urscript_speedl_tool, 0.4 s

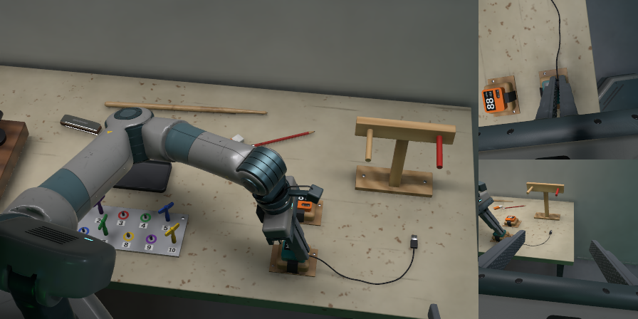R 352 1164 638, 5 40 92, 99 11 -10, 128. L 91 1356 903, 31 95 -4, -16 1 -99, 6. Camera 2214, -2 76 65, 100 3 0

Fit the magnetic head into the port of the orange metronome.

speedl(in_tool([0.000, 0.000, 0.000, 0.00, 0.00, 0.00]), a=5) # right
rq_move(0) # right
speedl(in_tool([0.008, -0.018, -0.027, 0.00, 0.00, 0.00]), a=5) # left
rq_move(255) # left
